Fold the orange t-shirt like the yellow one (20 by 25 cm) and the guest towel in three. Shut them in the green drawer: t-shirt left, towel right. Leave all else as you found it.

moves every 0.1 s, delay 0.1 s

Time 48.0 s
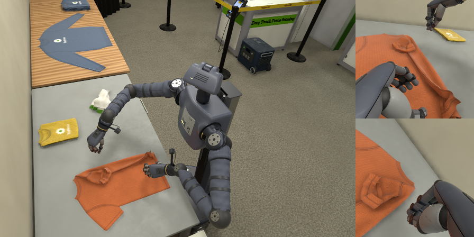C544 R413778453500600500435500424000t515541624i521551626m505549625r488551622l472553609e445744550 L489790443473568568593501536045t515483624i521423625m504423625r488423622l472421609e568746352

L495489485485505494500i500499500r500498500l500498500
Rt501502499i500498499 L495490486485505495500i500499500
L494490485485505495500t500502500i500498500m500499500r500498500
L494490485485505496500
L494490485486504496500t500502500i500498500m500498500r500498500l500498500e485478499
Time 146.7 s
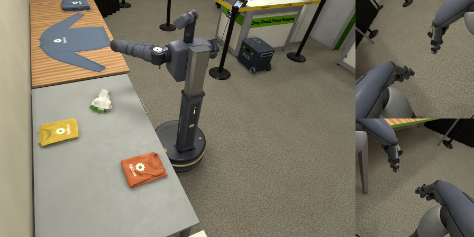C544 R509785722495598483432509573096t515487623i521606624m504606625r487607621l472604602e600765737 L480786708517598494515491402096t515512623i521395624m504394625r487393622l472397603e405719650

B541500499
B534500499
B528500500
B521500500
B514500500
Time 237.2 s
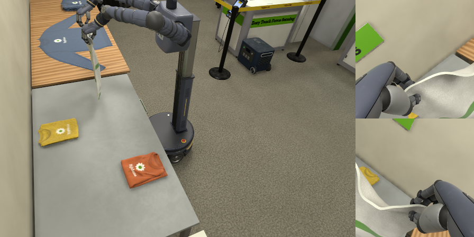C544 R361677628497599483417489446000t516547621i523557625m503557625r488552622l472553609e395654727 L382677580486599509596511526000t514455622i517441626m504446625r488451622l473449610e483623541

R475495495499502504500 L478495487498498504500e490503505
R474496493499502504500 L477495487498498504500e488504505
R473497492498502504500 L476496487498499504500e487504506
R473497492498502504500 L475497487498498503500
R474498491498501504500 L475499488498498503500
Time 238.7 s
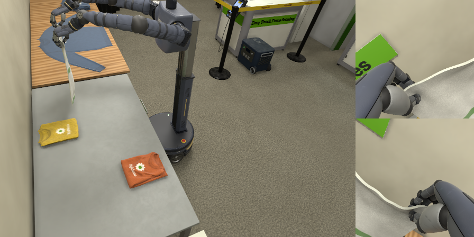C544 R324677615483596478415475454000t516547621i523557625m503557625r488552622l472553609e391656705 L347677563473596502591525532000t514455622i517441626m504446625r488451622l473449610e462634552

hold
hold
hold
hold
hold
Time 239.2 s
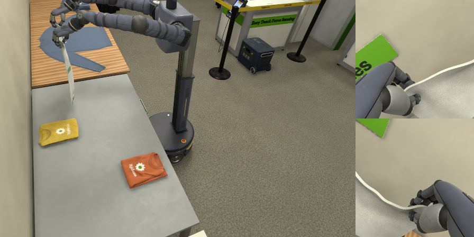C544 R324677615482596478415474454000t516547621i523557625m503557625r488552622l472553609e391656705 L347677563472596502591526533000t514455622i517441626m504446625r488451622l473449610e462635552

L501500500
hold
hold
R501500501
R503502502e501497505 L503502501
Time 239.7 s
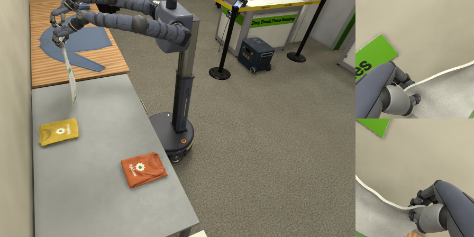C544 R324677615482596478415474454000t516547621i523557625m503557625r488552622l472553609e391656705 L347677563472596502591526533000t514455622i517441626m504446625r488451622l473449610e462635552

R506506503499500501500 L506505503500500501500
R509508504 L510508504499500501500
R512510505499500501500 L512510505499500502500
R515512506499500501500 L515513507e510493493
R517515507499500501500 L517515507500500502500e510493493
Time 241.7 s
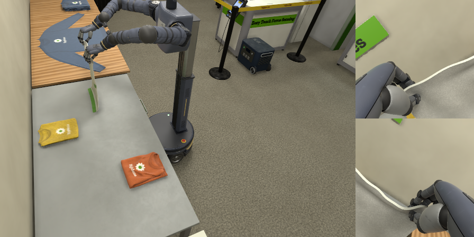C544 R356709629475593474417466456000t516547621i523557625m503557625r488552622l472553609e396672733 L380709577465594499588534533000t514455622i517441626m504446625r488451622l473449610e475640537

R518517508e505508509 L518518508
R517517508e505510509 L517518507
R517519508501500499500e504509507 L517520508
R517519508e504509507 L517519508500500499500
R517518507501499499500e504507506 L517518508500501498500
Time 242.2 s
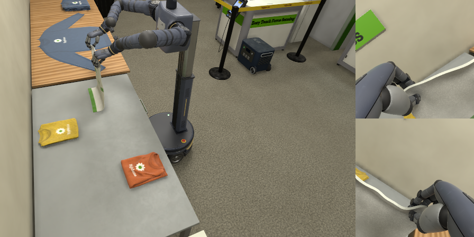C544 R366718633476594474417467456000t516547621i523557625m503557625r488552622l472553609e399676738 L389719581465594499588534533000t514455622i517441626m504446625r488451622l473449610e475645535

R517519507501499498500 L518518507500501498500
R517518507501499498500 L517518507
R517518508501500498500 L517519508501501498500e498510499
R517519508501500498500 L517519508501501497500
R517519508501499498500 L516519507e500517496
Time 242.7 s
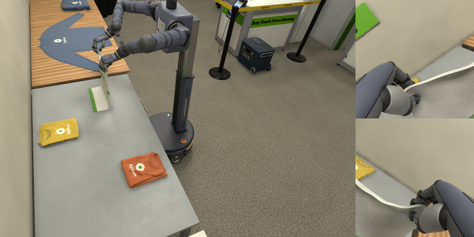C544 R375728637479595476416470454000t516547621i523557625m503557625r488552622l472553609e401680741 L398728585468595500590530531000t514455622i517441626m504446625r488451622l473449610e474651533

R517519507501499498500 L517519507501500498500e502525495
R517518507502499498500 L517519507501500497500
R517518507502499498500 L517518507501501497500
R516518508501499498500 L516518508501501498500
R517520508501500497500 L516519508501501498500
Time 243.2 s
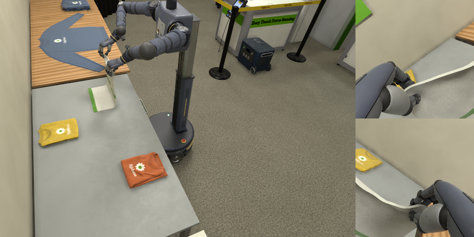C544 R384738641483596478416474452000t516547621i523557625m503557625r488552622l472553609e403685744 L407739589472596502591526531000t514455622i517441626m504446625r488451622l473449610e475660532

R517519508502500497500e502504502 L517519508501501497500
R516518507502499498500 L517519507501501497500e500517499
R516518507502499497500 L517519507501501497500e504523498
R517519507502499496500 L517519507501501496500
R516519507502499497500 L516518507501500496500
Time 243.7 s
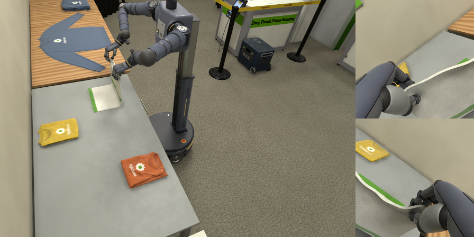C544 R393748645488597480415480451000t516547621i523557625m503557625r488552622l472553609e405688745 L416749593477597504593521530000t514455622i517441626m504446625r488451622l473449610e475669531

R516519507502499497500 L516519508501500496500
R516519507503499496500 L516519508501501496500
R516519507503499496500 L516519507501501495500
R516519507503500496500 L515518506501501495500
R515517506502500496500 L514518506501501496500e506519499
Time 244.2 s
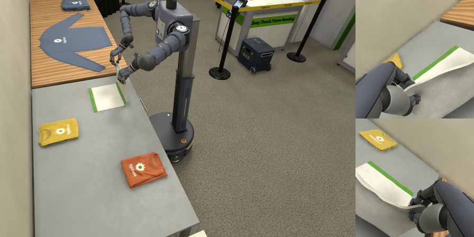C544 R402759649495599485415488448000t516547621i523557625m503557625r488552622l472553609e407692746 L425759597485599506595512529000t514455622i517441626m504446625r488451622l473449610e475677532

R513515505502499496500 L513516506502501496500e508519499
R511513505502499497500 L511513505501500496500
R509510504502499498500 L508510503501500497500
R506508503501500498500 L506507503
R503504502 L504504502
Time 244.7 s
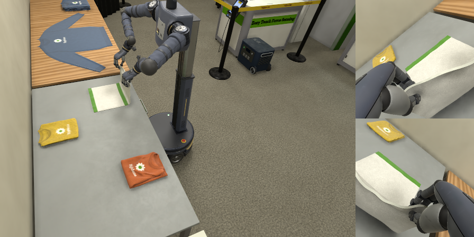C544 R408766652500599488415494447000t516547621i523557625m503557625r488552622l472553609e409695746 L431766600491599508596506528000t514456622i517441626m504446625r488451622l473449610e477685532

hold
hold
R500500500
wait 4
R504502501 L503502501500500499500
R507505503501500499500 L507505503500500498500
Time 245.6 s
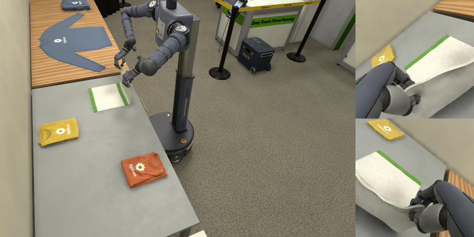C544 R408767652501599488415495447000t516547621i523557625m503557625r488552622l472553609e409696746 L431767600492599508596506528000t514456622i517441626m504446625r488451622l473449610e477686532

R509508504502500498500 L509508504501500497500
R509510504503500497500e498501497 L509510505502500496500
R508513504504500495500 L508512504502500494500
R505514502504500493500 L505513502502500492500e495500503
R500515499506500490500 L499515500503500489500e493496503
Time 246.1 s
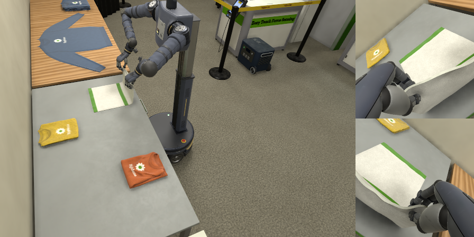C544 R413772654507599493415502447000t516547621i523557625m503557625r488552622l472553609e409697745 L436772602500599511596497528000t514456622i517442626m504446625r488451622l473449610e477688533

R494515497508500488500 L494516498504500487500e491491503
R489515496508500487500 L490515495505500485500t505473486
R487515494508500487500 L488515494505501485500
R486514493507500488500 L486514494504501486500
R486514493507499489500 L485513494503500488500e489498508
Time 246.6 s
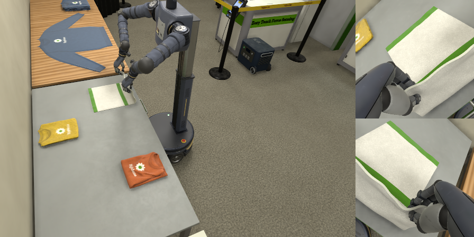C544 R410780653529596506418528449000t516547621i523557625m503557625r488552622l472553609e404696738 L433780601524595518592472526000t514456622i517442626m504446625r488451622l473449610e472684535

R484513493507499490500 L484512493503500489500e492505508
R484513492506500491500 L484513493503501489500
R483513492506500491500 L483513492503501490500
R482513492506500491500e493501476 L482513492503500490500
R483513492506500492500e494502475 L483514493502500490500
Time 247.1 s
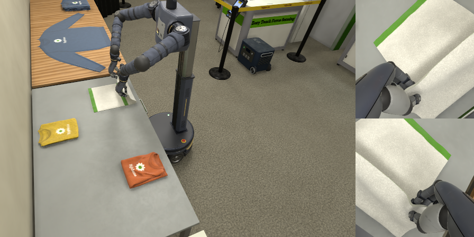C544 R402787649546587517426548453000t516547621i523557625m503557625r488552622l472553609e399696726 L425787597543587523585452524000t514456622i517442626m504446625r488451622l473449610e466685540

R484514493506500492500e496505475 L484514493502500491500
R485514493505500492500e498507475 L485514493502500491500
R485514493505500493500 L485514493502500491500
R486514493505500494500 L485514494502500491500
R487514494505500494500 L486514494501500492500
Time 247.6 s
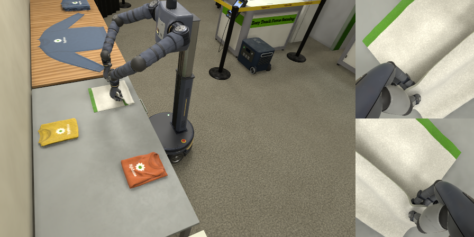C544 R394794646558578525434563459000t516547621i523557625m503557625r488552622l472553609e397699713 L417794594558577526575437521000t514456622i517442626m504446625r488451622l473449610e460691548

R488512494505500495500 L488512495501500493500
R490511496504500496500 L490510496501500494500
R492508497503500497500 L493508497500500496500
R494506497502500498500 L495506498500500497500
R497503498501500499500 L497504499
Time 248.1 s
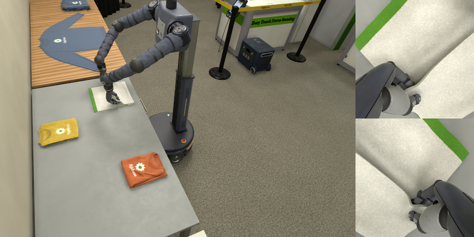C544 R388800643564570530440571464000t516547621i523557625m503557625r488552622l472553609e399704701 L412800592566570528567428520000t514456622i517442626m504446625r488451622l473449610e457700559

hold
hold
hold
hold
hold
R500499501500500499500 L501499500
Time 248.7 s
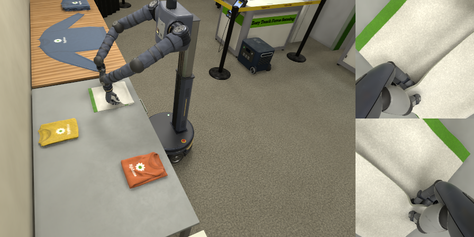C544 R388800643565570531440571464000t516547621i523557625m503557625r488552622l472553609e400705699 L411800592567569528566428520000t514456622i517442626m504446625r488451622l473449610e456701561

R501499501
R502499501t502516492i497486494m501494497r500501500l500502500 L502498500t504481491i503518493m500506497r500498500l499498500
R502499501t500500499i498495498m501499499r500506500l500506500 L502498500t502497498i504509497m500500499r500493500l499493500
R502498501t499488503i499501500m501502501r500508500l500506500 L502498500t501508502i503500499m500495500r500493500l500493500
R502497501t500485503i499503500m501503501r500507500l500507500 L501498501t500509502i502500499r500492500l500494500
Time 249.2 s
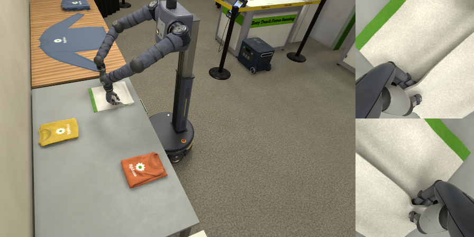C544 R388800643565569531441572464000t515546621i521558625m504558625r488555622l472557609e400705699 L412800592567569528566428520000t516458623i520442626m504445625r488447622l472445610e456700560

Rt500484503i499505500m500505500r500506500l500506500 L501497500t499512501i501495499m500493500r500492500l500494500
R501498500t500492501i500504500m500504500 L501497500t499507500i501496500m500496500l500494500
R501497500t500496500i500504500m500504500r500504500l501505500 L501497500t500506500i500495500m500495500r500494500l500493500
R500497500t500498500i500503500m500503500r500504500 L500498500500500501500i500496500m500496500r500495500l500494500
R498498499t500497500i500504500m500504500r500505500l500505500 L498498499t500504500i500495500m500495500r500495500l500495500
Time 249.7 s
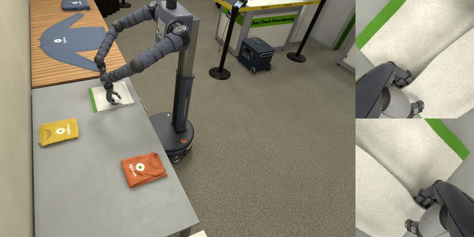C544 R389798644565569531441572464019t515529624i521564625m504564625r488564622l473566609e399704700 L412798592567569528566428520019t515470624i521437625m504436625r488436622l472434610e457699558

R496498498t500497500i500503500m500504500 L496498499t500504500i500496500r500496500l500496500
R491498496499500501500t500495500i500505500m500506500r500505500l500506500 L491498497500499501500t500506500i500495500m500495500r500495500l500495500
R486498494499500502500t500497500i500503500m500503500r500503500l500503500 L487498494499500502500t500504500
R483498492499500502500t500494500i500506500m500505500r500505500l500505500 L483498492499500503500t500505500i500495500m500495500r500495500l500495500
R481498491499500503500t500496500i500503500m500503500r500503500l500503500 L481498491499500503500t500504500
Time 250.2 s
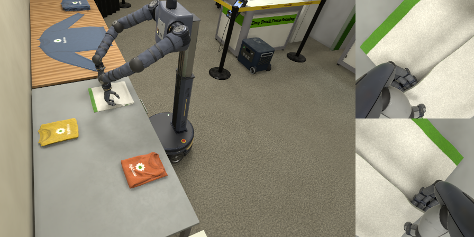C544 R384798642564571530439571463031t515524624i521570625m504570625r488570622l472573609e399704698 L408797590565571527568430521032t515477624i521430625m504430625r488429622l472427610e456699559

R480498491498500504500t500496500i500504500m500504500r500504500l500504500 L481498491499500503500i500497500m500497500r500497500l500497500
R481497491498500504500m500502500 L481497492498500504500t500502500
R483495492497500506500e497494495 L483496491497499507500e496493501
R484494492495501509500e494491503 L484494492497499509500
R485493493494501511500 L486492490495499512500
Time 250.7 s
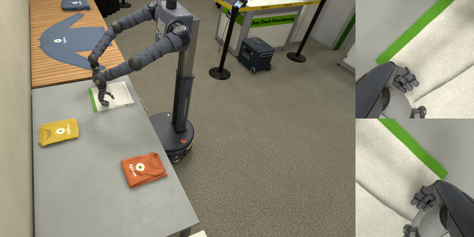C544 R374796637558577527434564460040t514520624i521574625m504574625r488575622l472577609e399704693 L397796585558578526574437524040t515480624i521426625m504426625r488425622l472424610e454699564

R486492493494501513500 L487492490494499514500
R486491492493501515500 L487491489494499515500
R486492492492502516500 L487492489494498516500e507490483
R486494493492502516500 L487493489493498516500e507493486
R486496492493502515500 L487495490493498516500e505493490
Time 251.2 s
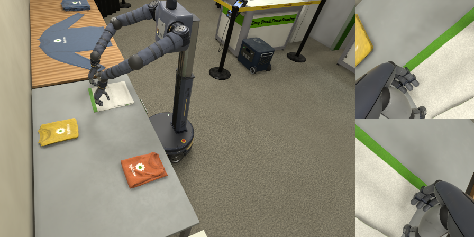C544 R365793632536592515419539456040t514520624i521575625m504574625r488575622l472577609e397699699 L389792579535592517587461531040t515481624i521426625m504426625r488425622l472424610e455692555

R485499491494502516500 L486499490493498515500e502496496
R484502491494502516500 L485503489493497515500e501501499
R484506491494503516500 L484506489492497515500
R485510491495504515500 L485509490492497514500
R489512493496503511500 L489511493494497510500
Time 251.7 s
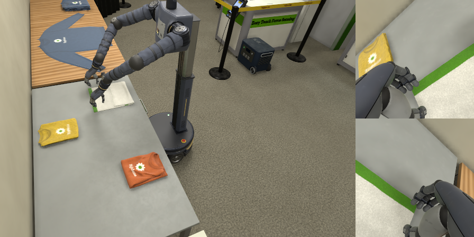C544 R356794627509600503410510457040t514520624i521575625m504574625r488575622l472577609e397700701 L380794573508600505592491538040t515481624i521426625m504426625r488425622l472424610e457692553

R494513496498502507500 L494513496496498506500
R498514498 L498515498498499503500e505519507
R500515500 L500515500e505518507
R499513501 L500513500
R501511500 L500510500
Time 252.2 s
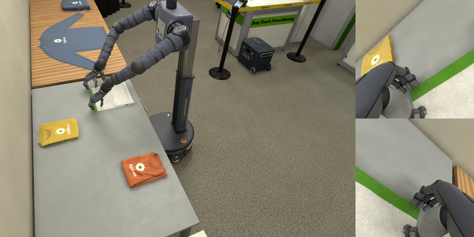C544 R353801626501600501409501459040t514520624i521575625m504574625r488575622l472577609e400706697 L378801571500600500591500541040t515481624i521426625m504426625r488425622l472424610e458701557

R500506500 L500506499
L500502500
hold
hold
R500501501
L500502500
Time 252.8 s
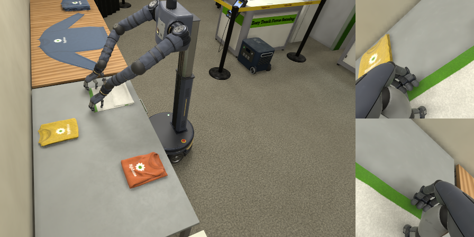C544 R353803625500600501409501459040t514520624i521575625m504574625r488575622l472577609e402708696 L378803571500600500591500541040t515481624i521426625m504426625r488425622l472424610e458703559

R500502500 L500503500
L500503500
R501501500 L500502500
R501502500t501500500 L500502500
hold
